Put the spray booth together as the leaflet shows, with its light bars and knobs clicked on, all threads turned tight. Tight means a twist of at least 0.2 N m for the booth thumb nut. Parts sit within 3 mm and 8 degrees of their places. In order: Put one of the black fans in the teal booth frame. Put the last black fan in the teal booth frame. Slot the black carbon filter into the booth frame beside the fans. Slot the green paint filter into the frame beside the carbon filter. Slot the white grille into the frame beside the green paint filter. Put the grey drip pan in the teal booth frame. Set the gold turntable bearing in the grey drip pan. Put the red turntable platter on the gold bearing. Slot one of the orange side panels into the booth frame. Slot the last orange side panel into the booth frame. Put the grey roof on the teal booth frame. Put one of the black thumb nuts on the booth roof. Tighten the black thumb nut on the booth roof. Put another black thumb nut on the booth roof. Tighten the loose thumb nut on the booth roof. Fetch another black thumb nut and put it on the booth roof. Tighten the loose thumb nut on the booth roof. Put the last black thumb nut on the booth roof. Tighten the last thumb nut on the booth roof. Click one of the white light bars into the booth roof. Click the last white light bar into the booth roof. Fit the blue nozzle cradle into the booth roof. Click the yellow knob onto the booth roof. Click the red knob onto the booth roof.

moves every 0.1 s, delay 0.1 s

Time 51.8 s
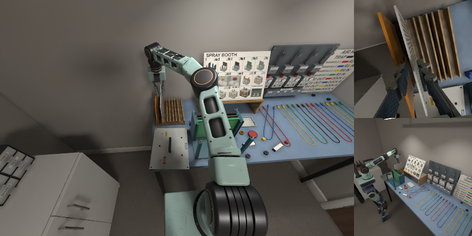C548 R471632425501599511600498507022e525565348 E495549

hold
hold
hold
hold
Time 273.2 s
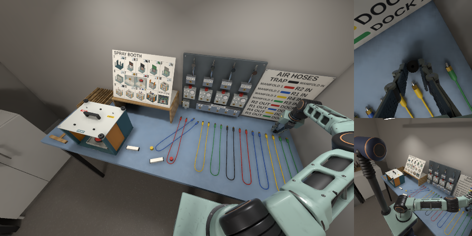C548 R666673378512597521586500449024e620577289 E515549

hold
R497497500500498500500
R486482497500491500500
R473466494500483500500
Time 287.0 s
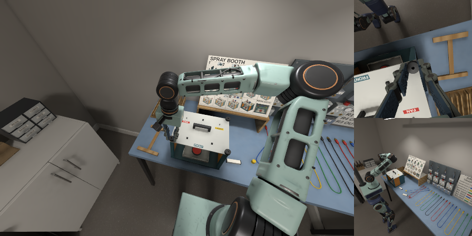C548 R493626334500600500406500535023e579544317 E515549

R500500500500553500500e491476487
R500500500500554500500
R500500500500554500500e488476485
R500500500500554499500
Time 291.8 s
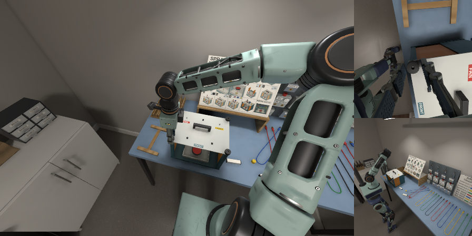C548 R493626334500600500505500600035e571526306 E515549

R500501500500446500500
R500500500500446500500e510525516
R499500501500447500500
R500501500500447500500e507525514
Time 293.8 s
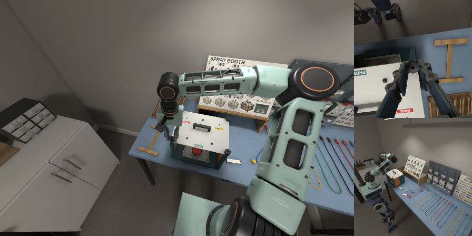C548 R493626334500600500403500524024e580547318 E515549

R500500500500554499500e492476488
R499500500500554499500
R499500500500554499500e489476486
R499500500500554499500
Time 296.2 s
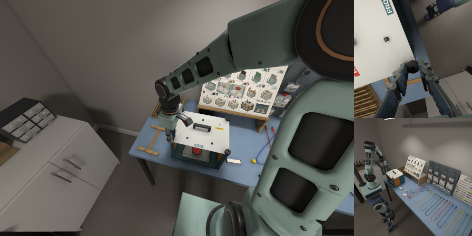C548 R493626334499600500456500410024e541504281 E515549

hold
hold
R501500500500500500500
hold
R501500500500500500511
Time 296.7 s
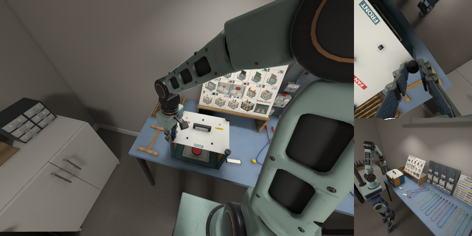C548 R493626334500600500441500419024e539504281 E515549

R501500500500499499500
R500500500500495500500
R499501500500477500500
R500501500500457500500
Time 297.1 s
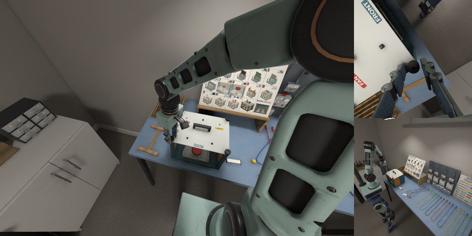C548 R493626334500600500447500415035e539504281 E515549

R500500500500449500500e511503508
R500500500499447500500
R500500500499446500500
R500500500500446500500
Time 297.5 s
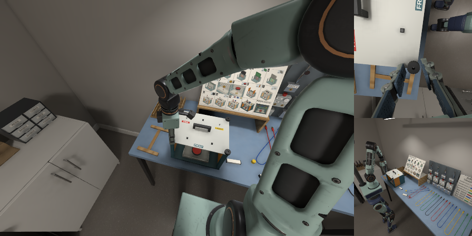C548 R493627334500600500522500402035e543505284 E515549

R500500499500446501500e516506509
R500500499500446501500
R501500501500446500500e519510514
R500500500500446500500
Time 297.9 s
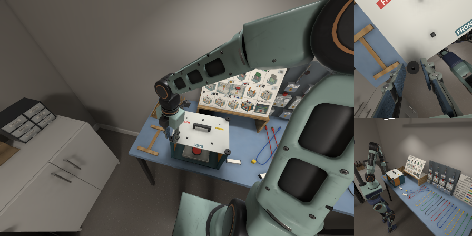C548 R493626334500600500586500449035e549507287 E515549

R500500500499447500500
R500500500500447500500e520515518
R499501500500446500500
R500501500500446500500
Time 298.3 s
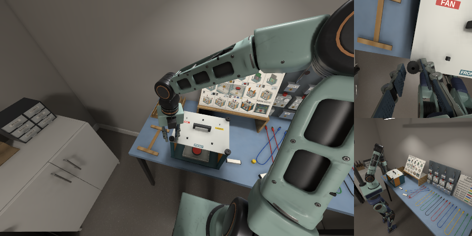C548 R493626334500600500596500528035e558512294 E515549

R500500500500446500500e521521519
R500500500500447500500
R500500501500447500500
R500500500499447500500e517524519
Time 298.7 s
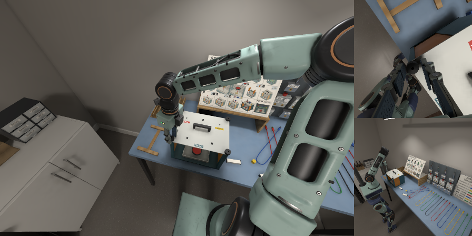C548 R493626334500600500545500589035e567521302 E515549

R500500500499446500500
R500501500500446500500e514526518
R499501500501447500500
R500500500500446500500e510525515
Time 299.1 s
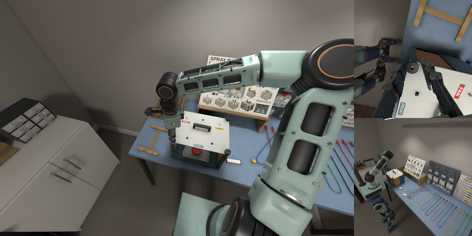C548 R493626334500600500465500594035e574532310 E515549

R500500500500446500500
R500501500500446500500e507525514
R500500499500446500500
R500500500500447500500e504524512
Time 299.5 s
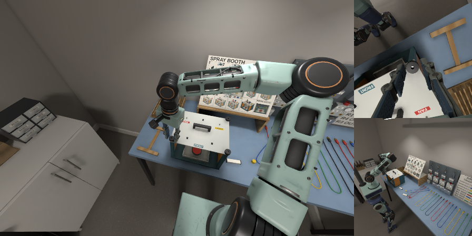C548 R493626334500600500408500538035e579543316 E515549

R500500500500446500500
R499501500500450500500e502521510
R500501500500469500500
R500500500500489500500
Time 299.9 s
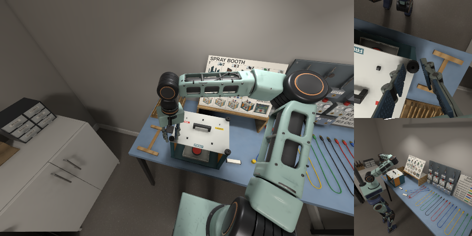C548 R493627334500600500406500465035e580553321 E515549

hold
hold
R500500500500501500478
R500500500500506500500
R500500500500524500500
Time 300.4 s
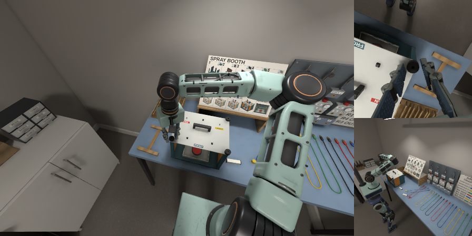C548 R493626334500600500408500462034e580554321 E515549

R500500500500542499500e498483493
R500500500500551500500
R500500500500553500500e495479490
R500500500500554499500
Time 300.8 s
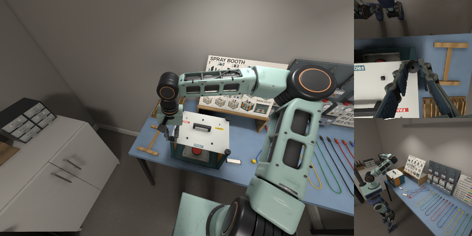C548 R493626334500600500401500515025e580547318 E515549

R499500500500554499500e492476488
R499500500500554499500
R499500500500554499500e489475487
R499500500500554499500
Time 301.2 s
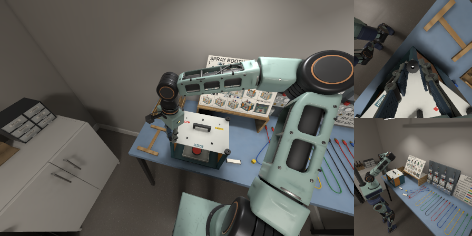C548 R493626334500600500443500582025e576537313 E515549

R499500500500554500500
R499501501500554500500e485477484
R498501501500554500500
R499501501500553500500e482479484
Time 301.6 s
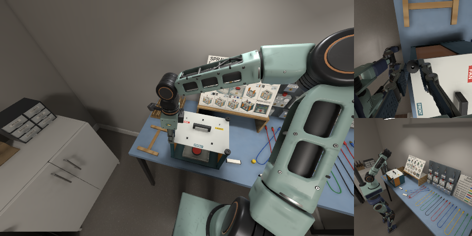C548 R493627334500600500522500598025e571526306 E515549

R499501501500554500500
R499501502500554499500e479480483
R499501502500554499500
R499501502500554500500e479483483
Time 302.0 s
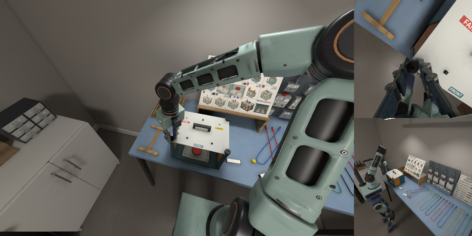C548 R493626334500600500586500551025e563516298 E515549

R499501502501554499500
R500501502501554499500e479487484
R500501502501554499500
R500501502501554499500
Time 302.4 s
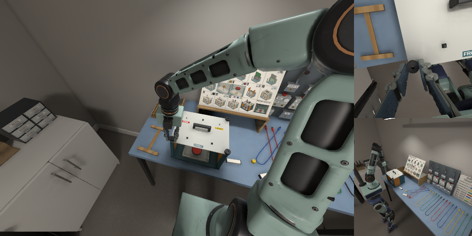C548 R493626334499600499596500472025e554510291 E515549

R500501502501553499500e482492489
R501501502500554499500
R501501501500554499500
R501501501500554499500
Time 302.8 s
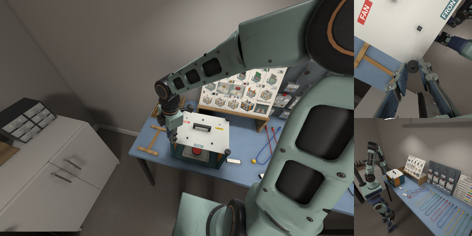C548 R493627334499600500545500411025e546506286 E515549

R501501501500554499500e488498495
R501501501500554499500
R501501501499550499500
R501501500499531499500
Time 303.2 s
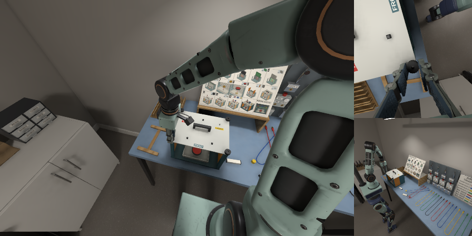C548 R493627334499600501464500407025e541504282 E515549

R501501500
hold
hold
R501501500500499500510
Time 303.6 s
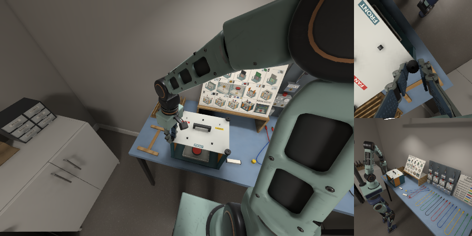C548 R493627334500600500440500420025e539504281 E515549

R501501500500495500500
R501501500500476500500
R500500500500457500500e509503507
R500500500500449500500
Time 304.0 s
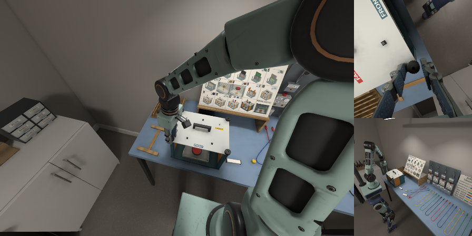C548 R493627334500600500462500408035e540504281 E515549

R500500500500447500500
R500500499499446500500e513505509
R500500499499446500500
R500500501500447500500e515506511
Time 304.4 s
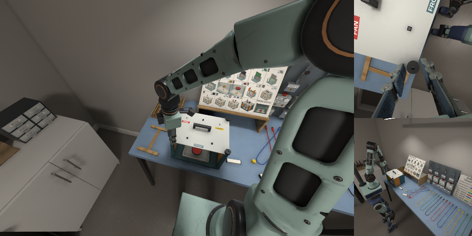C548 R493627334500600500540500408035e545505285 E515549

R500501500500446500500
R500501500500446500500e519509514
R500500500500446500500
R500500500500447500500
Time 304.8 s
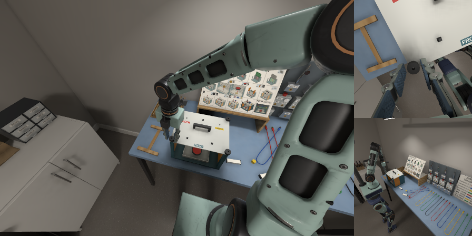C548 R493627334500600500594500467035e552509290 E515549

R500500500499447500500e521515517
R500500500499447500500
R500500501500446501500e523519519
R500500500500446500500
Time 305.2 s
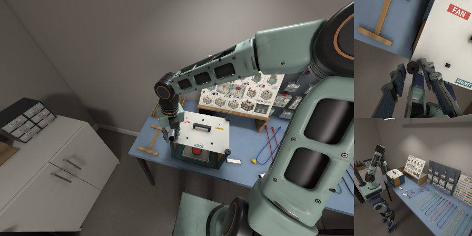C548 R493627334500600500589500546035e560514296 E515549

R500501500500446500500e519522519
R500501500500446500500
R500500500500447500500e517524518
R499500500500447500500
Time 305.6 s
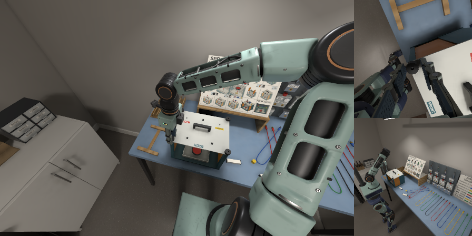C548 R493627334500600500526500596035e569524304 E515549

R500500500500446500500
R500500500500446500500e512525516
R500500500500447500500
R500501500500447500500e509526515
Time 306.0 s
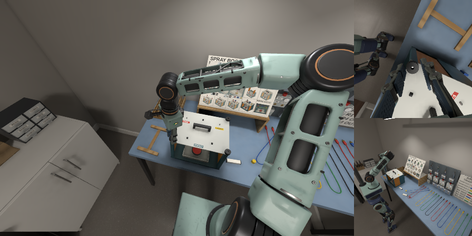C548 R493627334500600500448500585035e576534312 E515549

R500501500500446499500
R500500500500446500500e505524513
R500500500500446500500
R500501500500446500500e504524511
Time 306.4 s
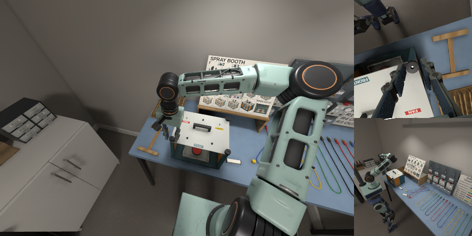C548 R493627334500600500402500520035e579545318 E515549

R499500500500450500500
R500500500500470500500
R500500499500490500500
hold
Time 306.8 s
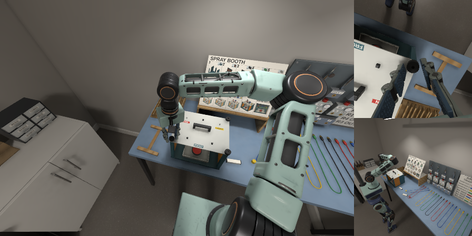C548 R493627334500600500407500463035e580553321 E515549

R500500500500500500500
hold
R500500500500500500478
R500500500500501500500
R500500500500505500500
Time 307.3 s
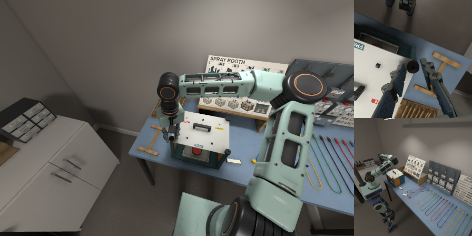C548 R493627334500600500407500463032e580553321 E515549

R500500500500523500500e499493497
R500500500500542500500
R500500500500551500500e496479491
R500500500500554499500
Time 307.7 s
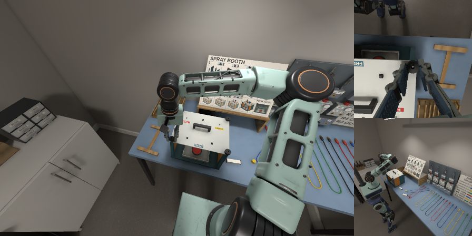C548 R493627334500600500400500506024e580550320 E515549

R500500500500553499500e493477489
R499500500500554499500
R499500500500554500500e491477488
R499500500500553500500
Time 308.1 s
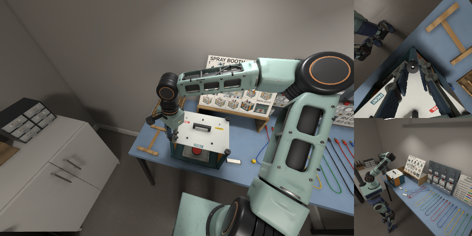C548 R493627334500600500436500577024e577539315 E515549

R499500500500554500500
R499501500500554500500e487477485
R499501501500553500500
R499501501500554500500
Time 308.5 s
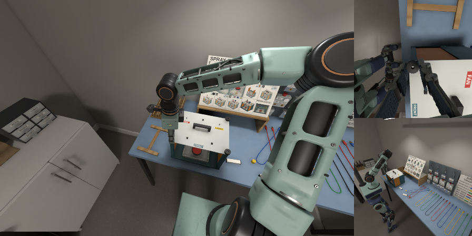C548 R493627334500600500512500599024e573529308 E515549

R499501501500554499500e482478484
R499501501500553499500
R499501501500554500500
R499501502501554500500e480481483
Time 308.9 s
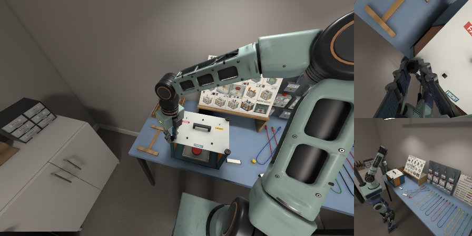C548 R493627334500600499580500560024e565519301 E515549

R499501502501554499500
R499501502500554499500
R500501502500554499500e479487484
R500501502501553499500
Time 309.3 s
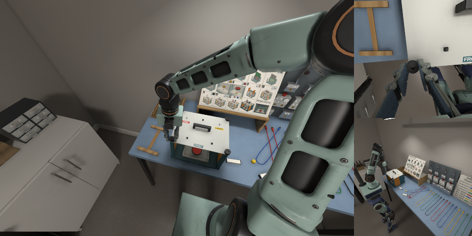C548 R493627334499600499598500482024e556511293 E515549

R500501502501553499500e481491487
R500501502500554499500
R501501502500553499500
R501501501500554499500
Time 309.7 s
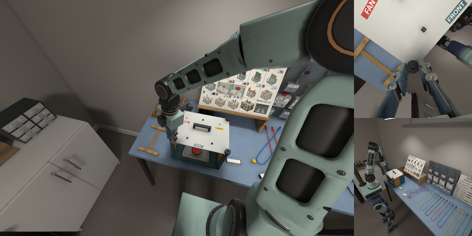C548 R493627334499600500554500416024e548507287 E515549

R501501501500554499500e487496493
R501501501500554499500
R501501501500553499500
R501501501500549499500
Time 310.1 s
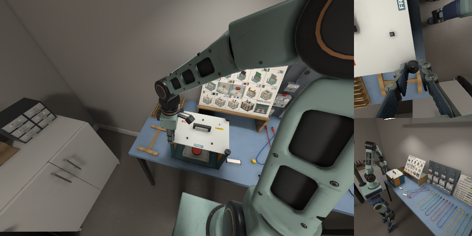C548 R493627334499600500475500403024e542505283 E515549

R501501500500530499500
R501501500500511499500
hold
hold
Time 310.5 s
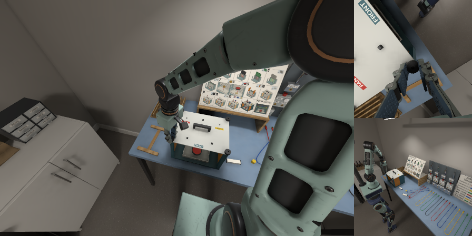C548 R493627334500600500441500419024e539504281 E515549

R501501500500499499511
R501501500500494500500
R501501500500476500500e507502505
R500500500500458500500
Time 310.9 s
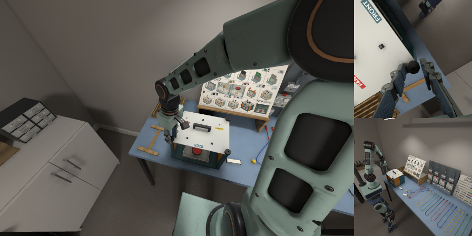C548 R493627334500600500448500415035e539504281 E515549

R500500500500449500500
R499500500500447500500
R499500500500446500500e514505510
R500500500500446500500
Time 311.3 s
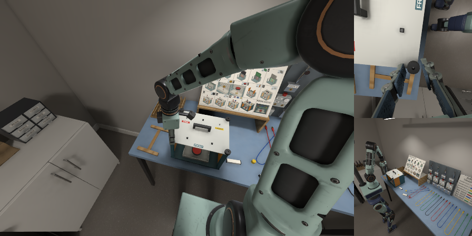C548 R493627334500600500522500403035e543505284 E515549

R501500500500447500500
R500500500500446500500e517508512
R500500500499446500500
R500500500499446500500
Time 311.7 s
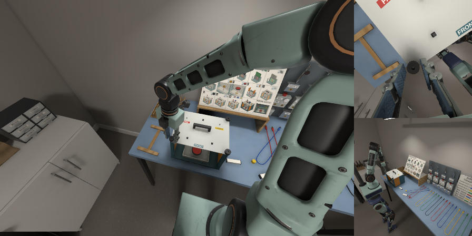C548 R493627334500600500587500450035e550508288 E515549

R500501500500446500500e521513516
R500501500500446500500
R501500500499447500500
R499500500499447500500e522519519
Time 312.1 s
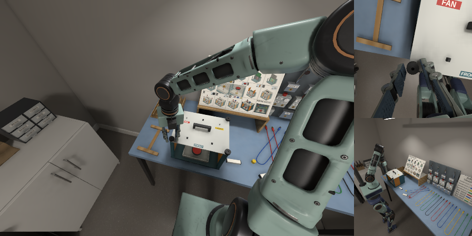C548 R493627334500600500596500529035e558513295 E515549

R499500500500446501500
R500500501500447500500e520522519
R500500500500447500500
R500501500500446500500
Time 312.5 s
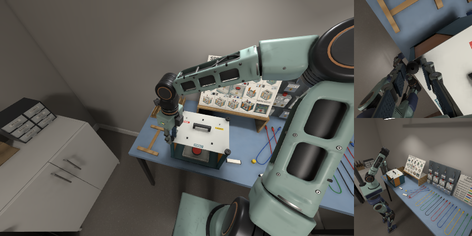C548 R493627334500600500544500590035e568522303 E515549

R500501499500446500500e514524517
R500500499500447500500
R500500500500446500500e512526517
R500500500500446500500
